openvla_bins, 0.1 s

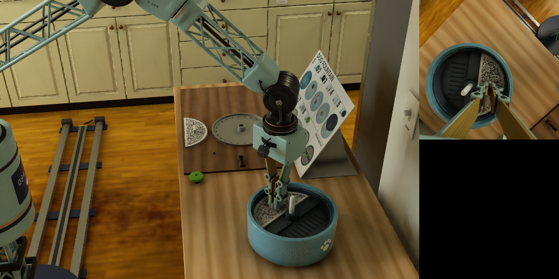R 187 167 1495, 3 83 55, -67 -39 63, 7. Base. Camera 1079, -3 -83 -55

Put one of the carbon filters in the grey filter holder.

128 129 129 128 128 128 0 128 128 128
